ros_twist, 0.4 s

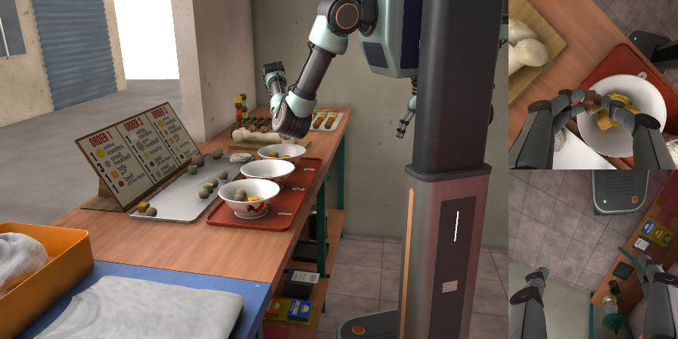R 389 -223 917, 0 0 -100, 0 100 0, 126, tips 0 -75 146, 12 74 147, -12 74 147. L 441 292 955, 4 -16 -99, -98 -17 -1, 21, tips 0 19 145, 12 -19 146, -12 -19 146. Base. Camera -1089 731 1380, 92 -19 -33, -22 -97 -5

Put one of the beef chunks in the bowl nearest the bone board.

right_twist: {linear: {x: -0.001, y: 0.001, z: 0.001}, angular: {x: 0.00, y: 0.00, z: 0.00}}
right_gripper: {position: 0.126}
right_thumb: {thumb_x: 0.000, thumb_y: 0.000, thumb_z: 0.000}
right_index: {index_x: 0.000, index_y: 0.000, index_z: 0.000}
right_middle: {middle_x: 0.000, middle_y: 0.000, middle_z: 0.000}
left_twist: {linear: {x: -0.139, y: 0.010, z: -0.083}, angular: {x: -0.01, y: 0.01, z: 0.29}}
left_gripper: {position: 0.007}
left_thumb: {thumb_x: 0.000, thumb_y: 0.000, thumb_z: 0.000}
left_index: {index_x: 0.000, index_y: 0.000, index_z: 0.000}
left_middle: {middle_x: 0.000, middle_y: 0.000, middle_z: 0.000}
cmd_vel: {linear: {x: 0.000, y: 0.000}, angular: {z: 0.000}}
